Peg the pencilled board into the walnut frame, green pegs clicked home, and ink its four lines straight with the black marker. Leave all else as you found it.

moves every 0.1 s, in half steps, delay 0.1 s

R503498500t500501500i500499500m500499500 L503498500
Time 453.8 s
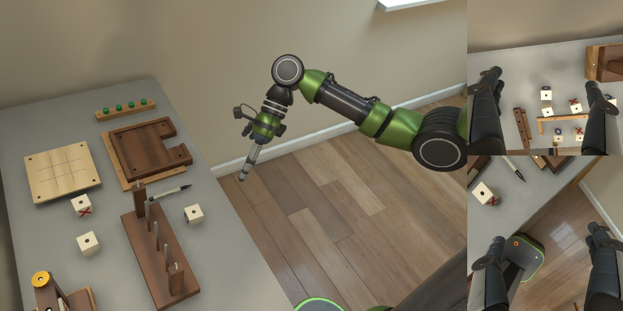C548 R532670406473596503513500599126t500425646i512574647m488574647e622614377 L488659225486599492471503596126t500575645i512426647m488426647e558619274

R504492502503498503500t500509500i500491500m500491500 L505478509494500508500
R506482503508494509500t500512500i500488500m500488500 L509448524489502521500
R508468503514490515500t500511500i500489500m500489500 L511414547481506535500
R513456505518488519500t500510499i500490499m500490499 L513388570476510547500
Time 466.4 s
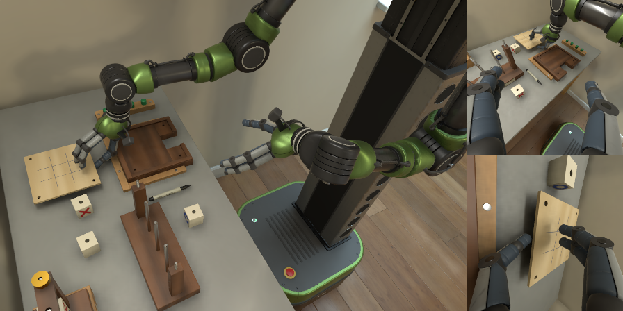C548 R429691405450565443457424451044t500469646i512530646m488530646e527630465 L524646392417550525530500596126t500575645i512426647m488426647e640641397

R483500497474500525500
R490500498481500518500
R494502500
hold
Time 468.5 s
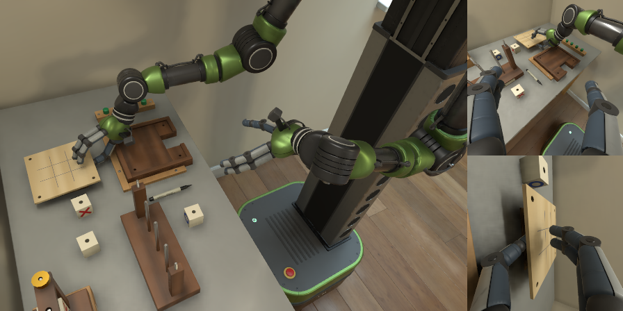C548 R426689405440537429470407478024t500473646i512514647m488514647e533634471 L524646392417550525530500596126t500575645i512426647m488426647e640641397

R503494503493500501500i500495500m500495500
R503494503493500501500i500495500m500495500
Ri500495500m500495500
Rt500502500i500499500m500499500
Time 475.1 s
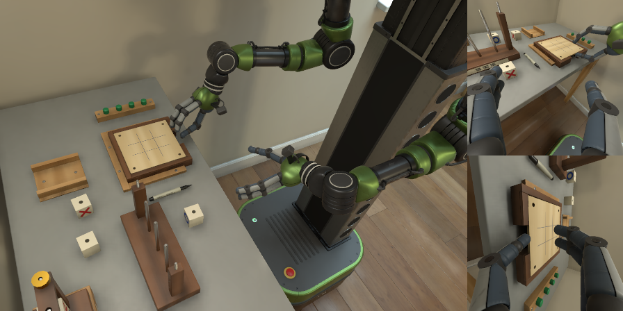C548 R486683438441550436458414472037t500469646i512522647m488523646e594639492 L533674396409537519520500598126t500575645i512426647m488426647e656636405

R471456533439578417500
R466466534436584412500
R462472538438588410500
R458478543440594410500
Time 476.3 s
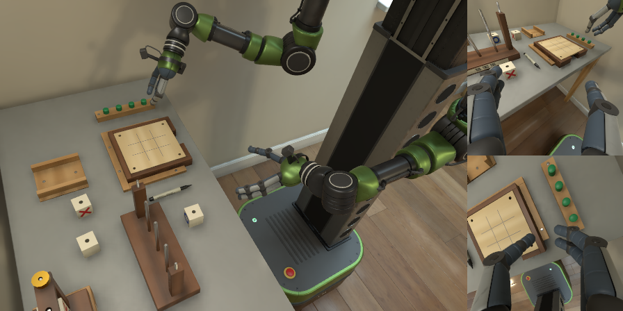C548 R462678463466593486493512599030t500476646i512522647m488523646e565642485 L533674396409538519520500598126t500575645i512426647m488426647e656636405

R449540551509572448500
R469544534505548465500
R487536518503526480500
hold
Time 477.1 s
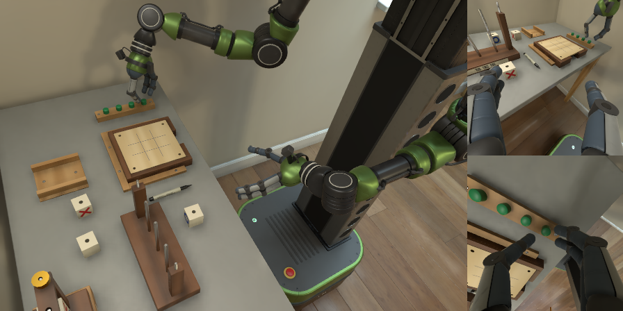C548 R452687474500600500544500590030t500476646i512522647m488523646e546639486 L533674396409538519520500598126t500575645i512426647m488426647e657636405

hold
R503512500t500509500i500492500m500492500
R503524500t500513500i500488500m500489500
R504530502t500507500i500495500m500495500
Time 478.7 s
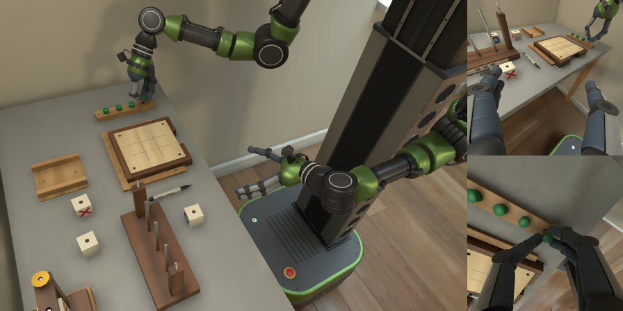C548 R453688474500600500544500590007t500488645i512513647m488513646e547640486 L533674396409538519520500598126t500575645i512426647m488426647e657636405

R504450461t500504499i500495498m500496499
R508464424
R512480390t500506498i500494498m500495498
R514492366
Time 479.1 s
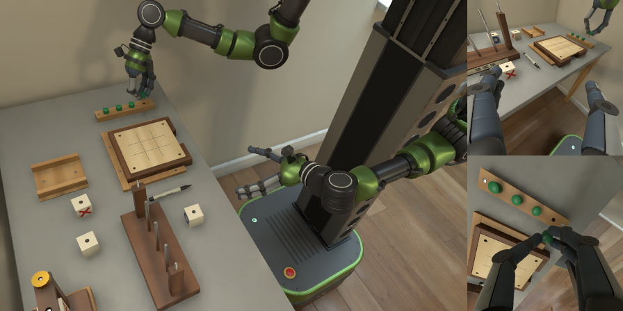C548 R453681467500600500544500590008t500488645i512513646m488514647e546640485 L533674396409538519520500598126t500575645i512426647m488426647e656636405

R516498353
R515500349t500505498i500497499
R515500346i500499499
R515500346
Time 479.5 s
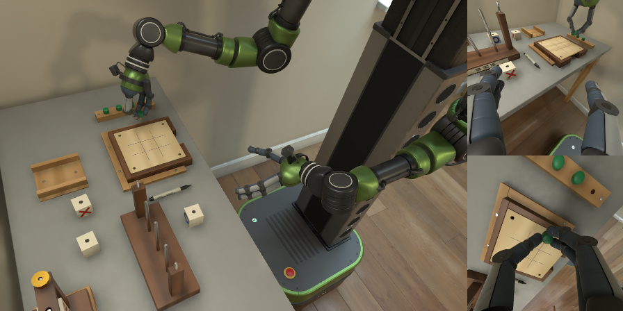C548 R455681443500600501544499590007t500488645i512511646m488514647e546639480 L533674396409538518520500598126t500575645i512426647m488426647e657636405

R515500349i500498499m500493498
R514500355t500506498i500496499
R514504366t500505498i500497499m500494498
R510512397
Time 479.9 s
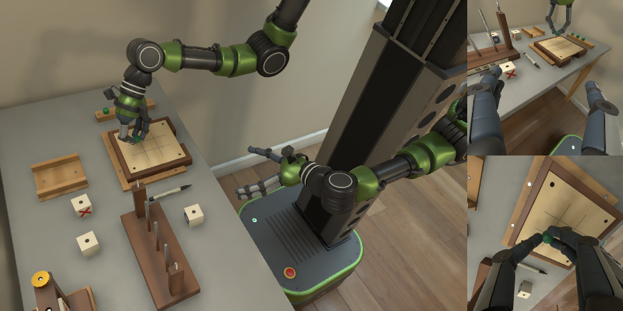C548 R457681419500600501544499590008t500488645i512512646m488514647e543638473 L533674396409538518520500598126t500575645i512426647m488426647e657636405

R508522432t500506498i500497499m500494497
R507520466t500505498
hold
hold
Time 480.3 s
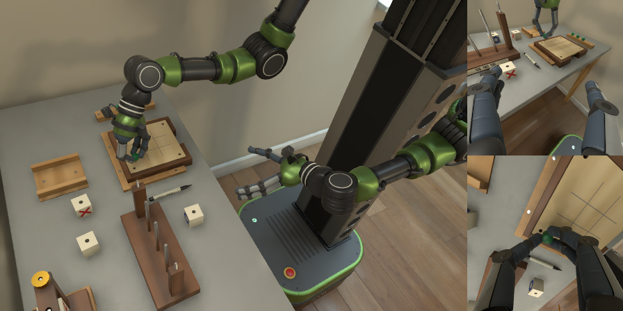C548 R458684408500600501544499590008t500488645i512512646m488514646e540636468 L533674396409538519520500598126t500575645i512426647m488426647e657636405

hold
R501500501
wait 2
R497502491504500499500t500508496i500495498m500492497
R495504480507500499500t500511495i500493498m500490497
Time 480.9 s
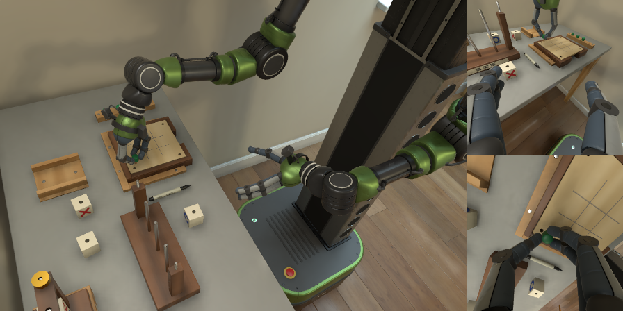C548 R458684408500600500544500590008t500488645i512512646m488514646e540636468 L533674396409538519520500598126t500575645i512426647m488426647e657636405

R495504480507500499500t500511495i500492497
R499506487504500499500t500511495m500489496
R500506494
R501506499
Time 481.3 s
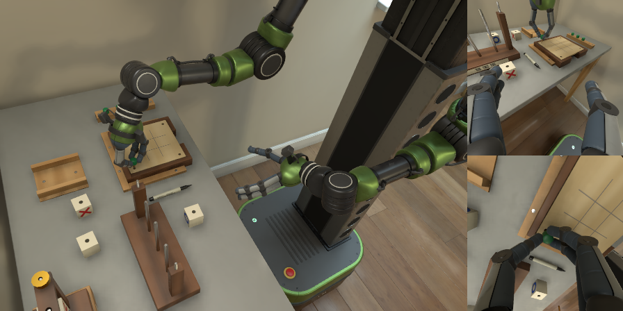C548 R457685405501600504544496590006t500489644i512511646m488514646e538635465 L533674396409538519520500598126t500575645i512426647m488426647e657636405

R501510501
R501512501
R501516501
R501516501
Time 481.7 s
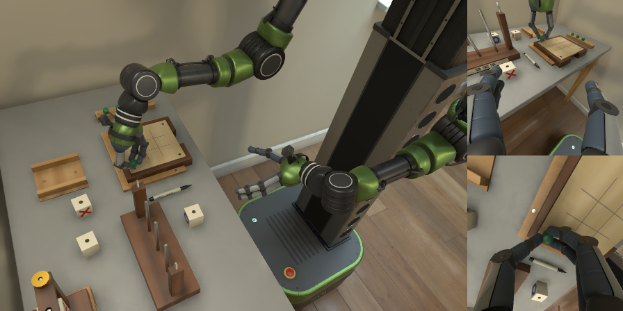C548 R457687405501600504544496590006t500489644i512511646m488514646e538635465 L533674396409538519520500598126t500575645i512426647m488426647e657636405

R501514501
R501514501t500512495i500491497m500487495
R501512501t500514494i500489496m500485494
Rt500516492i500488495m500484493
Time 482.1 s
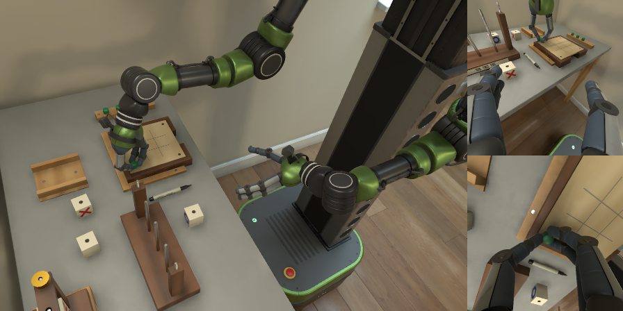C548 R457689405501600504544496590006t500489644i512511646m488514646e538635465 L533674396409538519520500598126t500575645i512426647m488426647e657636405

hold
Rt500516493
hold
Rt500516492i500488495m500484493
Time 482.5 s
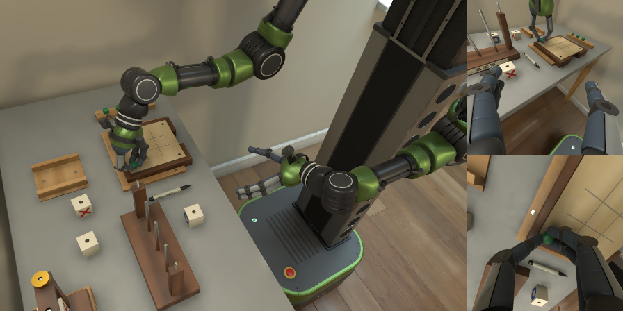C548 R457690405501600504544496590005t500490644i512511646m488513646e538635465 L533674396409538519520500598126t500575645i512426647m488426647e657636405

Rt500509497i500494498m500491497
R501500501t500500499i500500501m500500501
Rt500499500i500502500m500501500
Rt500498500i500503500m500503500
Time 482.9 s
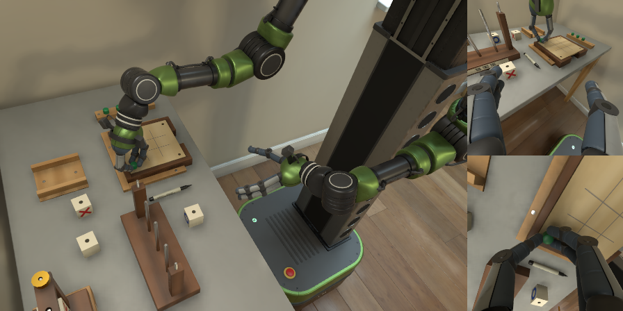C548 R457689405501600504544496590007t500489644i512511646m488514646e538635465 L533674396409538519520500598126t500575645i512426647m488426647e656636405

R503486500t500497500i500504500m500503500
R503460500t500492500i500508500m500507500
R500444514t500491501i500509500m500507500
R495448541i500506500m500504500
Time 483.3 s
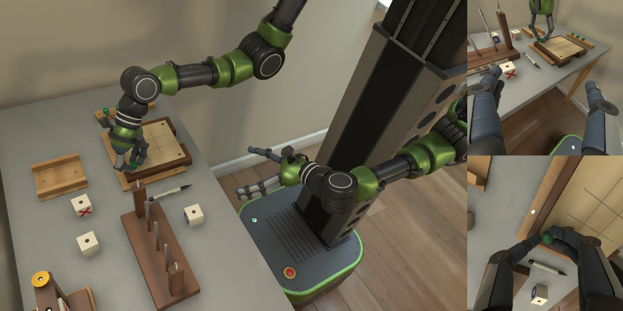C548 R457688405501600504544496590016t500484644i512516646m488518647e538635465 L533674396409538519520500598126t500575645i512426647m488426647e657636405

R486466576m500501500
R480482607
R475492628497500500500t500499500
R473498638
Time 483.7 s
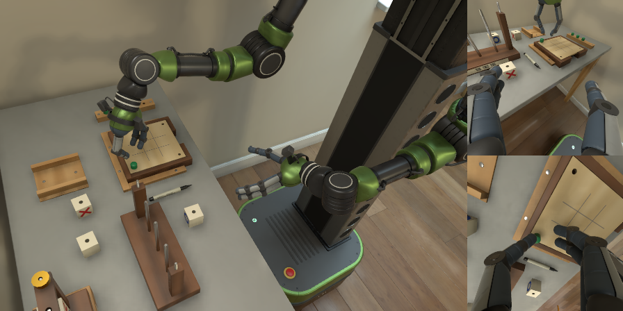C548 R455681414501600504544497590027t500478645i512522646m488522647e539636469 L533674396409538519520500598126t500575645i512426647m488426647e657636405

R472500642
R472500642499500501500
R472500642499500501500
R473500641499500501500
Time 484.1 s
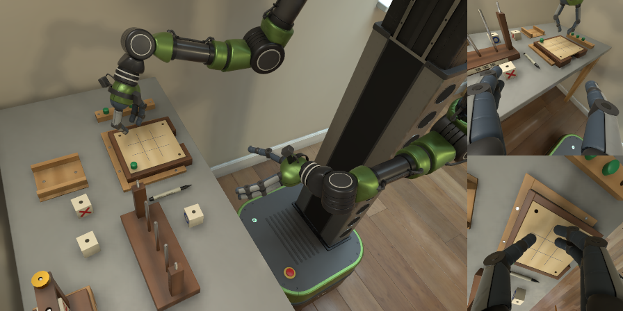C548 R450681437501600502544498590028t500477645i512522646m488522646e540637476 L533674396409538519520500598126t500575645i512426647m488426647e657636405

R473502641
R475504636497500500500
R478514614
R486528576
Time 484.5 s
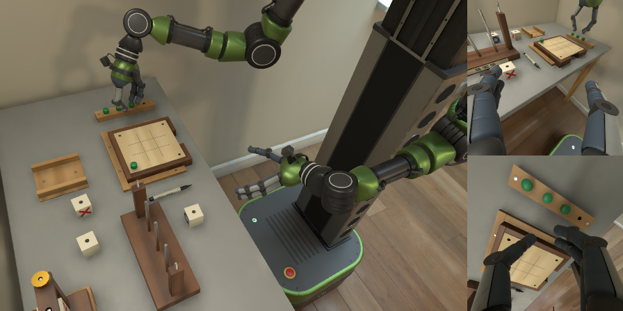C548 R446682459500600500544500590028t500477645i512522646m488522646e539637482 L533674396409538519520500598126t500575645i512426647m488426647e657636405

R493532539
R499524517
hold
hold
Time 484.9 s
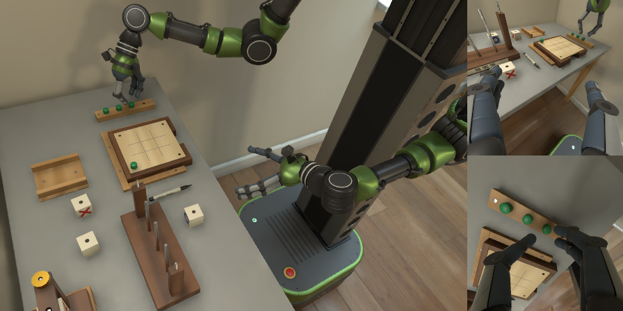C548 R443686469500600500544500590028t500477645i512522646m488522646e537637485 L533674396409538519520500598126t500575645i512426647m488426647e657636405

R503500500
hold
R503502500t500504500i500497500m500496500
R503514500t500511500i500489500m500488500
R503526500t500503500i500498500m500498500
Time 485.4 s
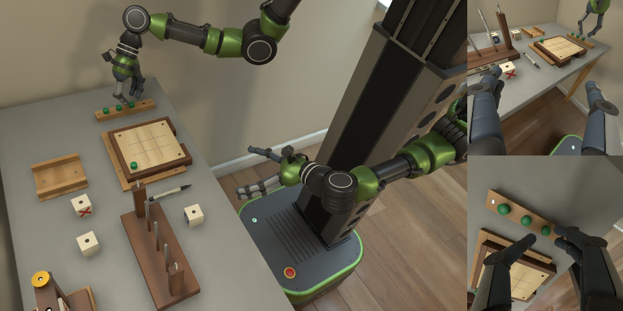C548 R444687469500600500544500590027t500478645i512521646m488522646e537637485 L533674396409538519520500598126t500575645i512426647m488426647e657636405

R503530500t500502500i500498500m500498500
R503528500t500504500i500495500m500495500
R503520500t500505500i500496500m500495500
Rt500505500i500495500m500495500
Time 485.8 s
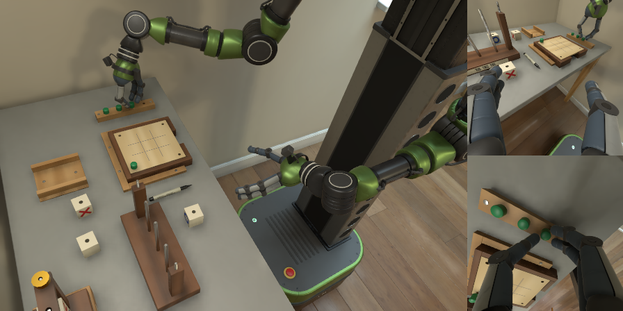C548 R444691469500600500544500590015t500484645i512516646m488516647e538637485 L533674396409538519520500598126t500575645i512426647m488426647e657636405

Rt500501499i500499499m500499499
Rt500504497i500497498m500497498
Rt500507496i500495497m500494497
R503498500i500495498m500495498
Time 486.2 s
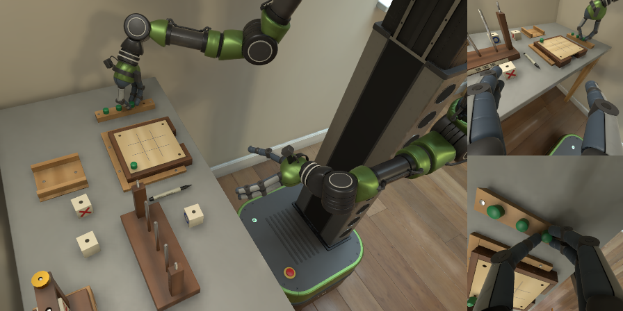C548 R444693469500600500544500590010t500486645i512513646m488513646e538637485 L533674396409538519520500598126t500575645i512426647m488426647e657636405

R503484500
R503468500t500506498
R501454501
R500446497
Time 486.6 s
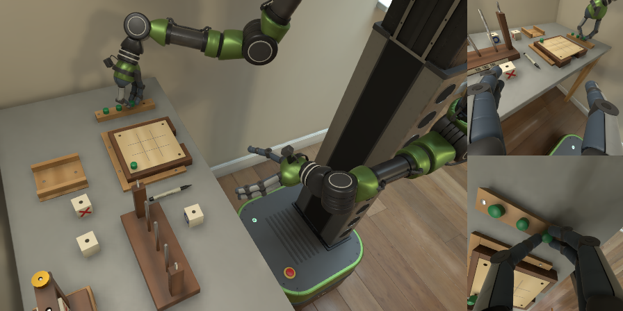C548 R444691469500600500544500590008t500487644i512513646m488512646e538637485 L533674396409538519520500598126t500575645i512426647m488426647e657636405

R501444480
R500448453
R497466415
R495482381
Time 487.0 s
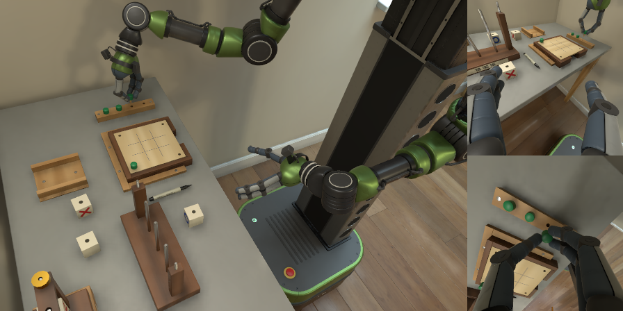C548 R444683467500600500544500590008t500487644i512513646m488512646e537637484 L533674396409538519520500598126t500575645i512426647m488426647e657636405

R494496360
R496502358
R498512387
R501522425
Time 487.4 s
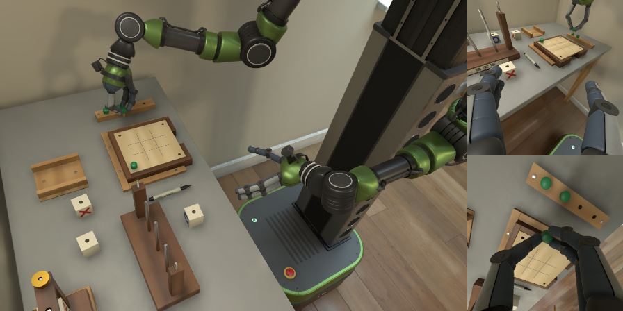C548 R442681447501600500544499590008t500487644i512513646m488512646e534635478 L533674396409538518520500598126t500575645i512426647m488426647e657636405

R501520460
hold
hold
hold
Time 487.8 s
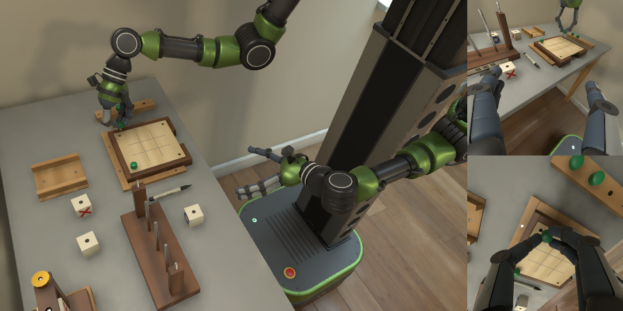C548 R442684437501600500544500590008t500487644i512513646m488512646e533635475 L533674396409538519520500598126t500575645i512426647m488426647e657636405

hold
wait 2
R499502490507500499500t500511496i500491497m500490497
R496504479513500496500t500519491i500485494m500485493
R498504477i500484493m500484492
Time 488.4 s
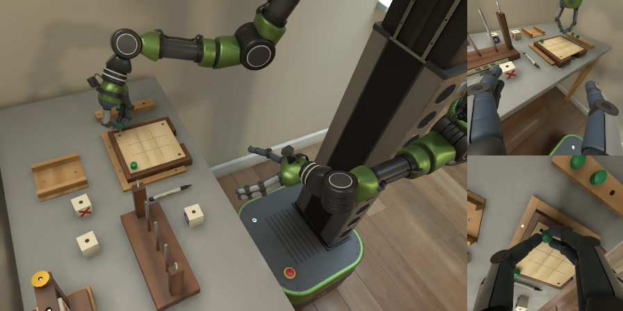C548 R442685437501600501544499590008t500488644i512513646m488512646e533635475 L533674396409538519520500598126t500575645i512426647m488426647e657636405

R499506484t500519491i500483493m500484493
R500506494t500518491m500486494
R501508499
R503508500i500482492
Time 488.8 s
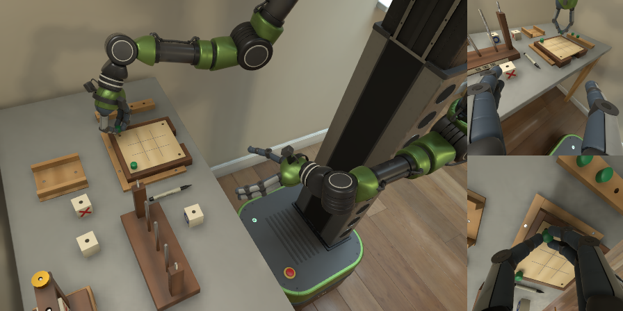C548 R442686434502600506544494589005t500489644i512513646m488510645e531633473 L533674396409538519520500598126t500575645i512426647m488426647e657636405

R503512500
R503514500
R503516500
R501516501
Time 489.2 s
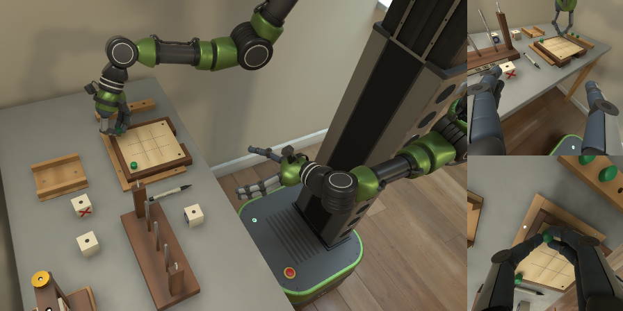C548 R442688434502600506544494590005t500489644i512513646m488510645e531633473 L533674396409538519520500598126t500575645i512426647m488426647e657636405

R501514501
hold
R500506500
hold
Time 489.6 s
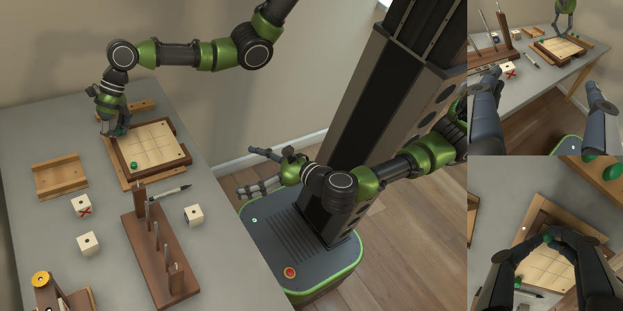C548 R442690434502600506544494590005t500489643i512513646m488510645e531633473 L533674396409538519520500598126t500575645i512426647m488426647e657636405

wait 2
R501502501t500509496i500490496m500493497
R501500501t500499500i500499500m500499500
Rt500499500i500501500m500501500
R501496501t500498500i500503500m500503500
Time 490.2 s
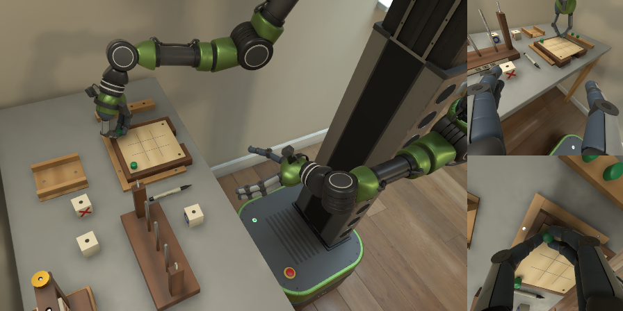C548 R442690434502600506544494590006t500489644i512514646m488510645e531633473 L533674396409538519520500598126t500575645i512426647m488426647e656636405

R501474501t500497500i500503500m500504500
R500450506t500493501i500506500m500509501
R495444527t500491501i500506500m500510501
R490456556499500501500t500493501i500504500
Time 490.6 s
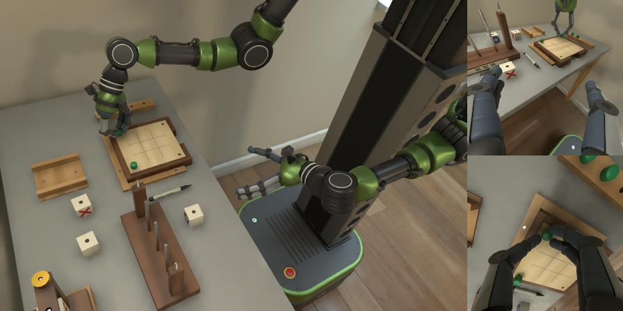C548 R442687434502600506544494590015t500484644i512518646m488515645e531633473 L533674396409538519520500598126t500575645i512426647m488426647e657636405

R483476593496500501500m500504500
R477488618494500503500m500501500
R473498632491500503500
R473504629
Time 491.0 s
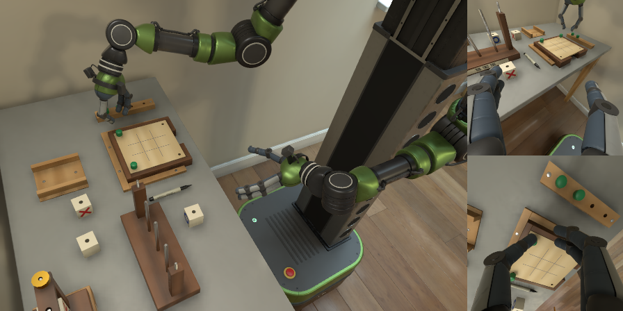C548 R439682446501600504544496590027t500478645i512522646m488522646e530634477 L533674396409538519520500598126t500575645i512426647m488426647e657636405

R481522600494500503500
R490534562
R498532530
hold
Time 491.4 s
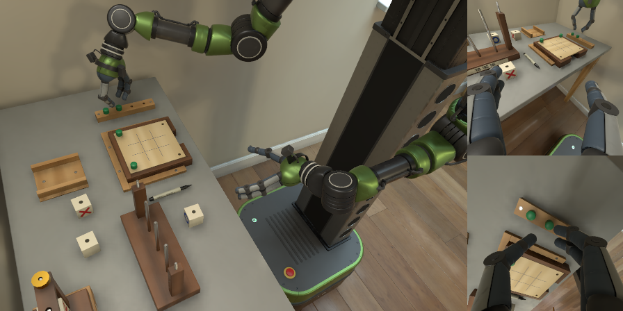C548 R435684463500600500544500590027t500478645i512522646m488522646e529633483 L533674396409538519520500598126t500575645i512426647m488426647e657636405

hold
hold
hold
hold
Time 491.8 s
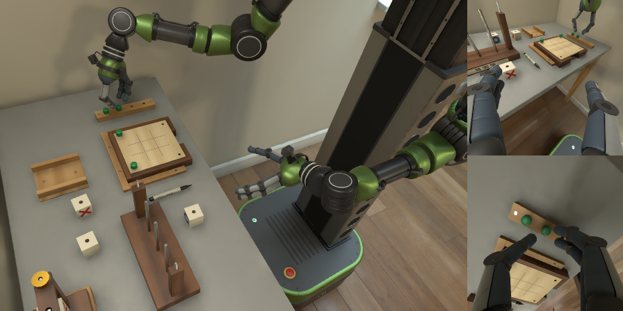C548 R435687464500600500544500590027t500478645i512522646m488522646e529633484 L533674396409538519520500598126t500575645i512426647m488426647e657636405

R503512500t500507500i500492500m500493500
R503526500t500511500i500489500m500489500
R504532502t500503500i500499500m500498500
R503528500t500503499i500497499m500497499
R503520500t500503500i500497500m500497500
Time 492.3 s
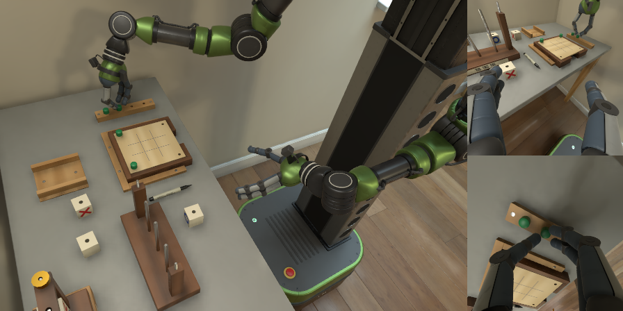C548 R435690465500600500544500590012t500485645i512515647m488515646e529633484 L533674396409538519520500598126t500575645i512426647m488426647e657636405

hold
Rt500498501i500496501
R503502500t500501500i500499500m500500499
Rt500504498i500497498m500498499
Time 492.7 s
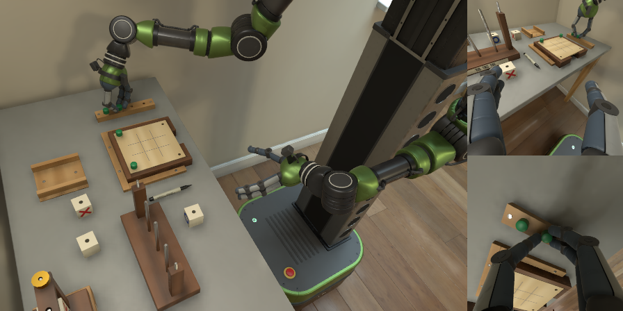C548 R435693465500600500544500590010t500486646i512513647m488513647e529634484 L533674396409538519520500598126t500575645i512426647m488426647e657636405

R503498500t500509496i500496497m500496498
R501484501i500495497
R501468501i500495498m500495498
R501454501
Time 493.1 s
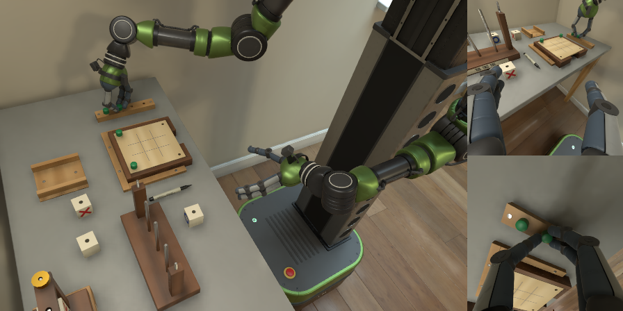C548 R435692465500600500544500590008t500487644i512513646m488513646e529634484 L533674396409538519520500598126t500575645i512426647m488426647e657636405

R504446499i500494498
R517446495t500504499i500496499m500497499
R537450487
R569464477
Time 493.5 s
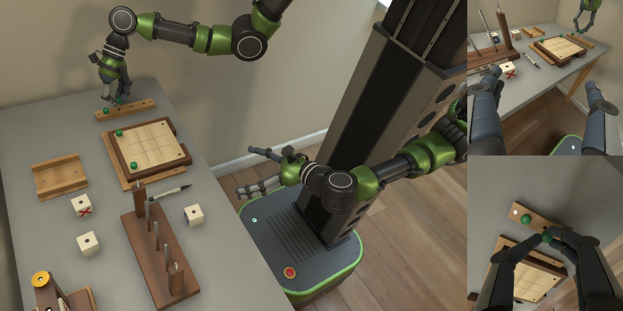C548 R436685464500600500544500590008t500487644i512513646m488513646e530634484 L533674396409538519520500598126t500575645i512426647m488426647e657636405

R597480466
R621492460
R632498456t500506498i500495498m500496499
R630502457t500507498
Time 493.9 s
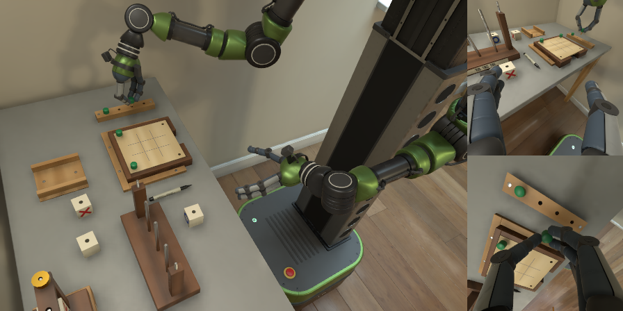C548 R449681460499600500544500590009t500487645i512513646m488513646e542638483 L533674396409538519520500598126t500575645i512426647m488426647e657636405

R620506461i500494498m500495498
R590514470
R557524482t500504499i500496499m500496499
R529520492m500497499
